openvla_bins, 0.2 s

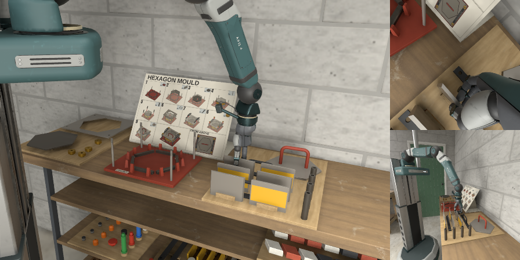R 133 111 1078, -22 94 -26, 24 31 92, 0, tips 19 58 115, 23 71 98, 5 74 104. Base. Camera 553, 3 -94 -35

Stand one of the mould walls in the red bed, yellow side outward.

128 116 123 128 128 128 1 128 128 128 128 128 128 128 128 128 128 128 128
